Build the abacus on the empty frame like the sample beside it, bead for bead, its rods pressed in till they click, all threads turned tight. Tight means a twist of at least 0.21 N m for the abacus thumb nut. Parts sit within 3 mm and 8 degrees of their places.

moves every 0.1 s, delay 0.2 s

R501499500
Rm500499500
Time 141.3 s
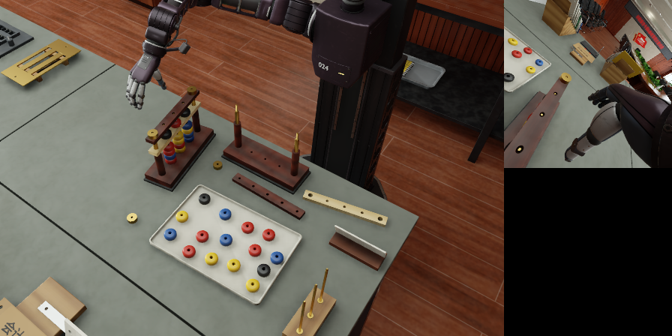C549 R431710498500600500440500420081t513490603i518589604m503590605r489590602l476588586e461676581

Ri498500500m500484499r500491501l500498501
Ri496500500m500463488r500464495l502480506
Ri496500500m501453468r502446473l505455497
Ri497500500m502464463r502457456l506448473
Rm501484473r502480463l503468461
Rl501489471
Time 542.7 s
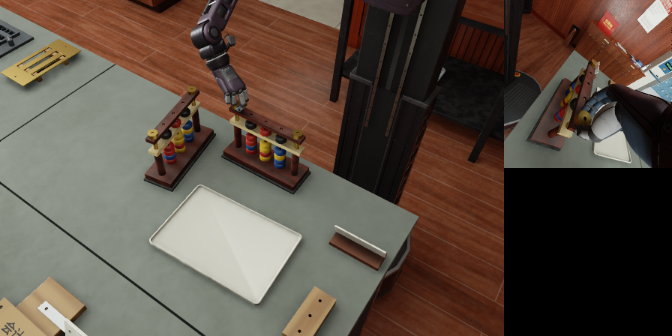C549 R489717498500600500564500423023t514521604i520557605m505556605r491534555l482533550e498650569

R503499498499555500500t502515496i498491498m500491497l501500498e554536520
R502499498499554501500t504516496m500491497r500500498
R501499499500551501500t505515496i499493498r500500498l501500498e570550493
R501499499500548501500t505513496i499494498m500493497r500500498l500500498
R501499499500547501500t504511497i500495499m500494498r500500498
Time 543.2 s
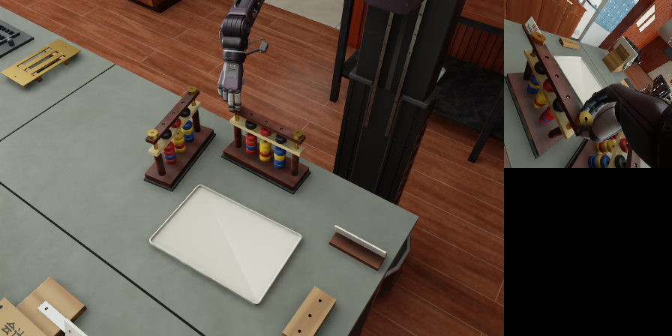C549 R489718498500600500475500403020t511523604i519555605m505556605r491534552l482533547e519660580

R501499499501546501500t503509498i499495499m500495499r500500498l500500498
R501499499501547500500t503508498i499495499m500495498r500501498l500501498e550530450
R501499498500549500500t502507498i499495499r500501498
R501499498500552500500t502506499i499496499m500495498e539518435
R500499498501554501500t501506499m500496499r500501499e541512418
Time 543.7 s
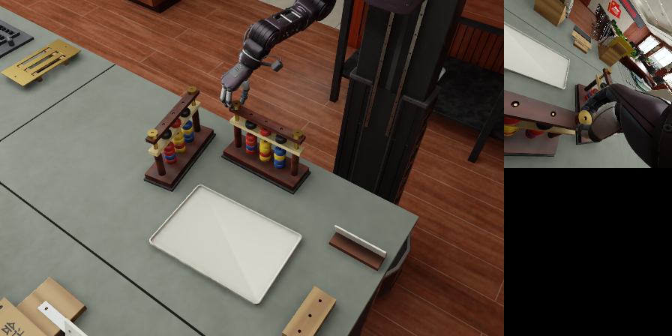C549 R489718498500600500411500454021t514523604i520556605m505557605r492534549l482533544e551680563

R501499498501526501500t501503499i500498499m500498499e520505456
R502499498501482500500t500501499i500501500m500501500r500500501e489498525
R501500500501454500500t500498500i500503500m500502500r500499501
R501500502501447499500t500497500i500504500m500503500
R501500501500449499500
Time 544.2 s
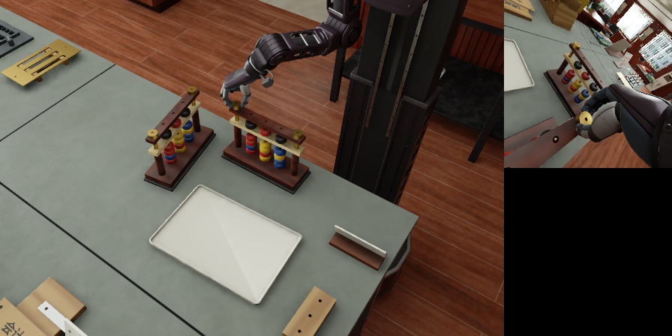C549 R489717498499600500400499502022t515522604i520556605m505557605r492535548l482534543e562685544

R502500498500452500500e445469556
R502500498500462500500
R501499499500474499500t499499500i500501500r500500501l500500501
R500499499500482499500r500500502l501498502
R501500499500484500500t498499500r500501504l500499504
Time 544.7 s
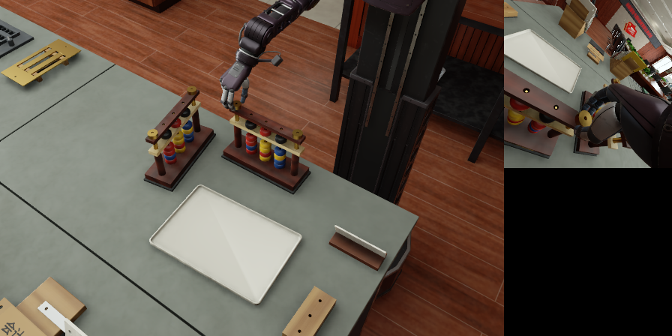C549 R489717498499600500433500426028t515519604i520560605m505560605r492534549l482534543e538673574

R501500499500485500500r500500504
R500500499500485500500l500500502
R500500498500476500500l500500501
R501500498500461499500r500500502l500500501e444457503
R500500499500451499500l500500501e437452493
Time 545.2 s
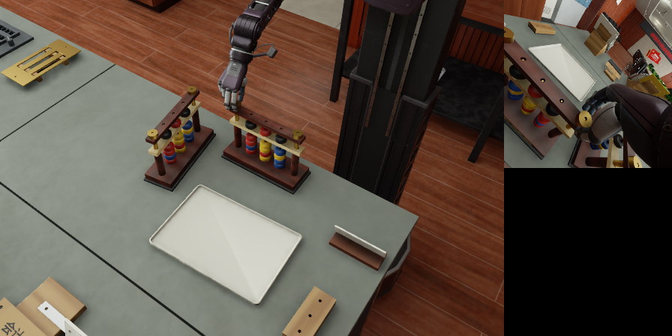C549 R489717498500600500462500408029t513519604i520561605m505560605r492534553l482533547e522661580

R498500500500447500500l501500501
R498500500500446500500t500504500i500496500m500496500l501500502e468489475
R500498499500444500500
R502498498499452499500i500496500m501500500l500500501
R501498498500473499500i500499500m500499499
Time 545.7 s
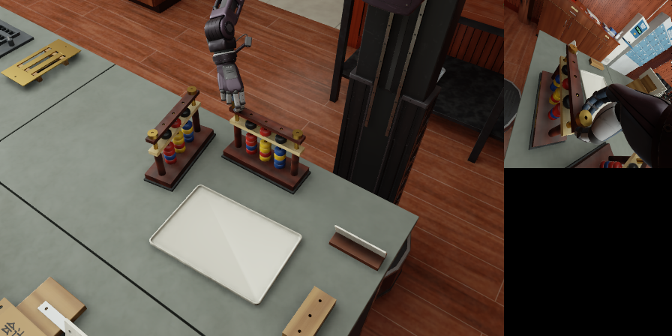C549 R489718498499600501548501412026t513520604i520559605m505559605r492534555l482533549e499649571

R501499499t500508498i500498499m500496498r500500498l500500498
Rt500515495i499495498m499493497
Rt500510497i499497499m500496499r500500497l501500498
Rt500511497i499496499m500494499l501500498
R501499499500503500500r500500498
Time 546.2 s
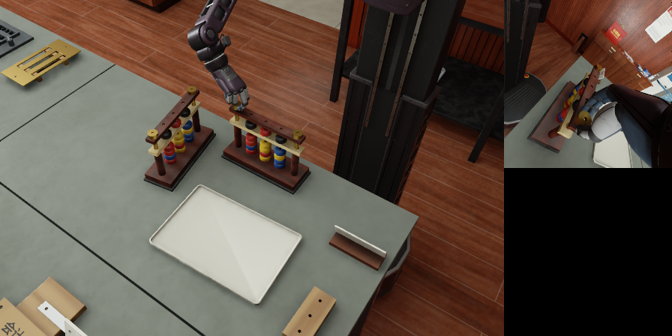C549 R489717498500600500575500434021t514523604i520556605m505557604r492534554l482533548e498651566

R501500499500521501500i500495499r500500498l500500498
R501501499500543501500t500512497r500500498l500500498
R502501499500555501500t500514497i500495499m499493498r500500498e518492532
R503500498499556500500t501516495i499494498m499492497r500500498l500501498e536514528
R503500498499555500500i499494499r500500498e555535521
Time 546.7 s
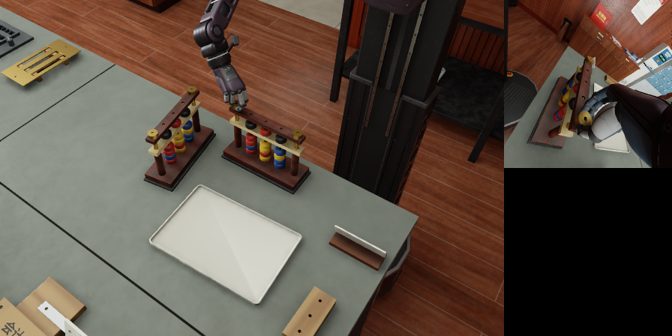C549 R489718498500600501551501414021t514523604i520556604m506556605r492534551l483533546e500649572

R501500498499554500500t503516495i499496499
R501500499500551501500r499501499l500501499
R501500499501548501500
R500500499501546500500t503514496m500493497e566544466
R500500499500546500500t503513497r500501499
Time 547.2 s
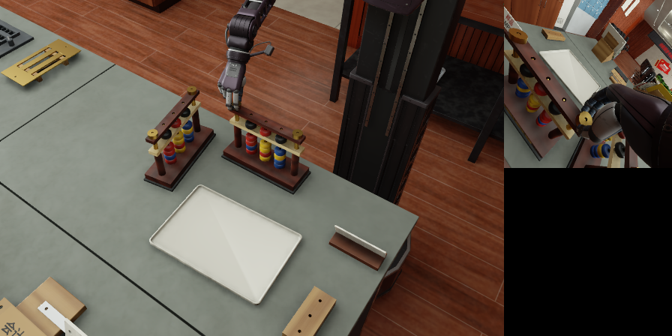C549 R489717498500600499458500409020t512523604i520555605m505556605r492534548l482534544e526665579

R501501499501547500500e547528454
R501500499501549500500t501513497r500501499e527519458
R501500499501547500500
R500500499501545501500e539515432
R501500499501538501500t501510497i499496499m500494498e544508422
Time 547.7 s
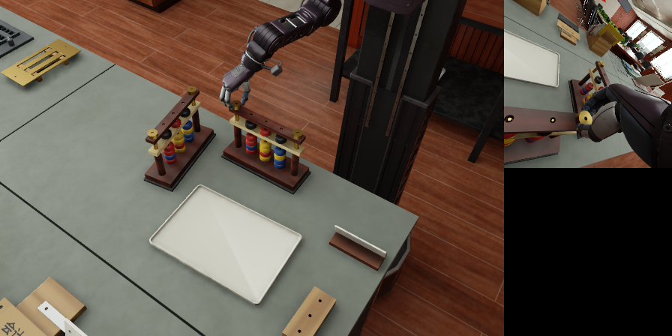C549 R489718498500600499404500471020t514524604i520556605m505556605r492535547l482535543e552682559

R501500499501504500500t500504499i500499500m500498500e512502482
R501500499501467500500t500499500i500501500m500501500e478495548
R501500501501448500500t500497500i500503500m500503500
R501500501500447499500t500498500
R501500499500450499500m500502500
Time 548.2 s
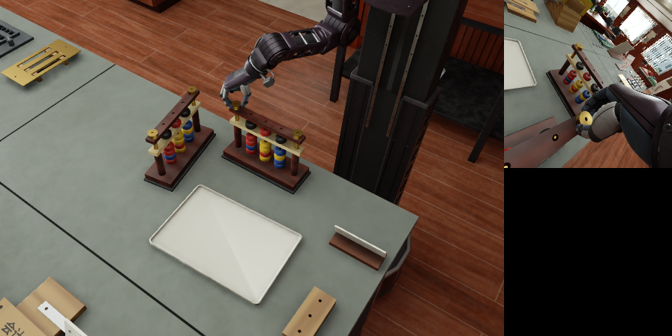C549 R489718498499600500401499487023t514522604i520557605m505557605r492536547l482535543e557684553

R502500498500452500500m500499500
R502500498500453500500m500499500
R501500499500453499500t499498500m501500500r500498502l500499502
R501500499500451499500r500498505l500499504
R501500499500449499500r500499505l500499504e424442506
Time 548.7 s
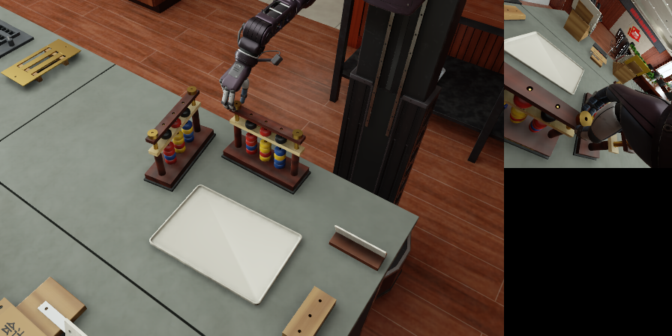C549 R489718498499600501446500416026t514520604i520559605m505559605r492536547l482535543e528666578

R499500500500448499500m500501500e435451491
R498499501500447499500t500502500m500498500r500500504l501499504
R498498500500445500500t500504500i500497500m500496500
R500498499500444499500
R501498499499475499500t500501500i500499500m499500500
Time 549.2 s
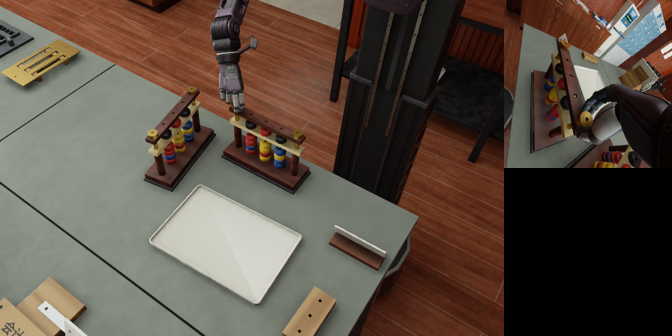C549 R489718498499600501535501406027t513520604i520559605m505559605r492534554l482533549e500648573

R501499499499520500500t500505499m500498499l500500499
R501500501500549500500t500512497i500497499m500496498r500500498l500500498e514491528
R503499499500556500500t501517495i499493498m500493497e532509529
R504499498499555500500m500492497r500500497l501500498e550531522
R503499498499554500500t504516495i499492498m500491497l501501498e565546512
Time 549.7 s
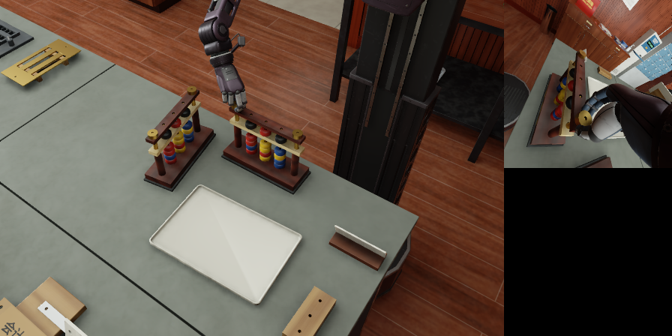C549 R489718498500600501537501407022t512523604i520558605m505557605r492534555l482532549e501648575

R502498498500552501500t506516496i499493499r500500498
R502498498500549501500r500500498l500500498
R502498499500539501500t507516495r500500498l500500498
R502499499500527500500t507515495m499492497r500500498
R501499498500519500500t506512497i499494499m499493498r500500498l500500498
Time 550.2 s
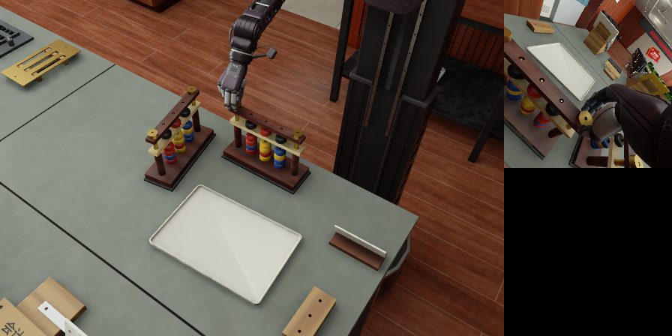C549 R489718498500600500447500415020t511523604i520556605m506556605r492534551l483533546e532669577

R502499498500516500500t506510497i499495498m499494498r500501498l500501498
R502499498500515501500t505509497
R502499498500515501500t504508498i500496498m500495498
R502499498500524500500i500495499r500501499l500501499e523513473
R502499498500538500500t504513496i499492498m500493497
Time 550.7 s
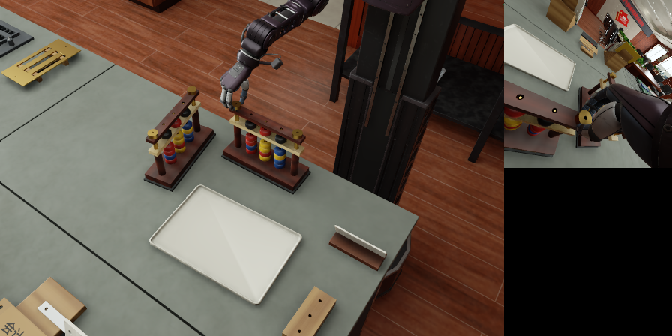C549 R489718498500600500419500441021t513524604i519557605m504556605r492534548l482534544e546678568

R502498497500549500500t504515496i499491498m500492497e537518439
R501498497500553501500t503516495i499490497r499501499e539514422
R501498497501534501500t502509498i499494499m500496499r500501500
R501499497501491500500t500501500i499500500m500501500r500500501e494499510
R500499498500458500500t501497500i500502500m500502500r500499500
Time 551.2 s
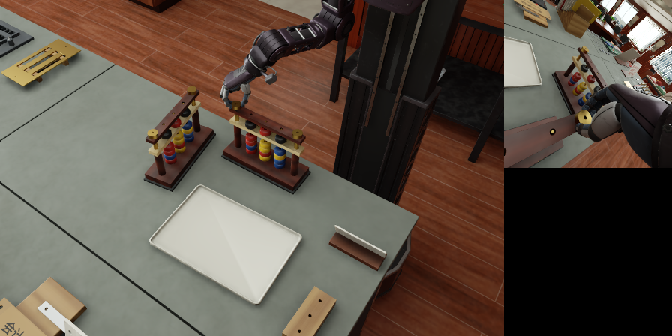C549 R489718499500600499400500505020t514524604i520557605m504555604r492535547l482535543e562685543

R501499499500447500500i500503500m500502500
R501499499500449500500e451477565
R502500498500452499500i501500500
R501500499500454499500i500498500
R500500499500455499500
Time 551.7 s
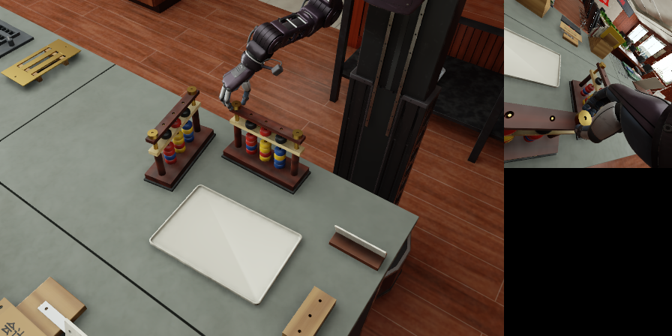C549 R489718498499600500417499444026t514521604i519560605m504558605r492535547l482535543e544677569

R501500499500453500500
R501500499500450499500t500499500r500500501l500500501e426444512
R500500500500448499500t499498500i500501500m501501500r500500503l500500502
R497499500500448500500e444460484
R496499500500447500500t498500500m501500500r500499507l501498507
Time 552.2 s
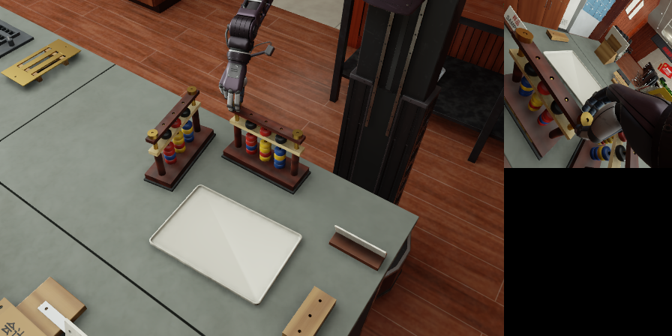C549 R490718498500600500489500401025t514521604i519558605m504559605r492535548l482535543e509652579

R499499499500443500500t499507499i500496499m500496499r500499505l501498505
R501498498500448499500t500514497i500493499m500493498r500500501l501499502
R501498498500469499500t500499500i500499500m500499500r500500502l500500502
R501499499500489499500t500505499i500499500m500499500r500500501l500500501
R502499499t500512497i499496499m500496499r500500499l500500499
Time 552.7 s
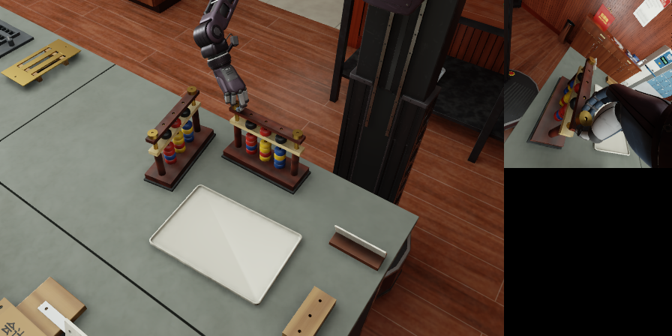C549 R489718498500600500572500431022t513522604i520556605m505556605r492534553l482533548e497651567

Rt500517495i499494498m500494497
hold
Rt501517495i500493498m500493498r500500498l501500498
R502499499500517501500r500500498
R502500500500540501500r500500498l501501498
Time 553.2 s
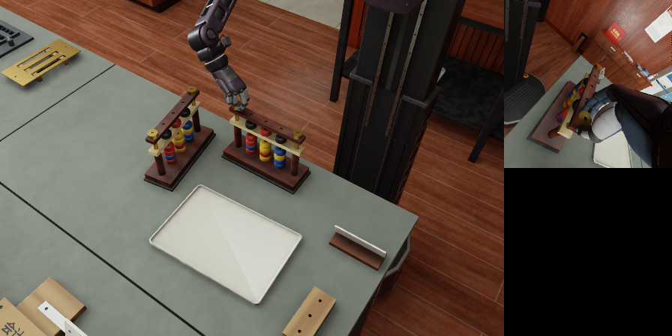C549 R489718498500600500575500433021t513523604i519556604m505556604r492534553l482533548e497651566

R502500500500554500500m500494498r500500498l500500498e515489532
R503500499499556500500e532509529
R503500498499555500500t504516496r500500498l500500498e550531523
R503499498499555500500e566547512
R502499499500553500500
